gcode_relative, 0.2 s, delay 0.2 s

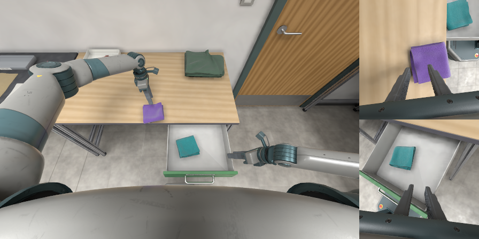R 342 -276 860, 26 41 -87, 33 -89 -32, 30. L 679 178 891, -13 -12 -98, -98 -12 14, 46. Base. Head 0 60. Camera 123 -2 1609, 50 0 -87, 0 -100 0

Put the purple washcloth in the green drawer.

T2 G91 G1 X-9.7 Y-1.8 Z5.8 A2.0 B-4.7 C-1.3 S60.4
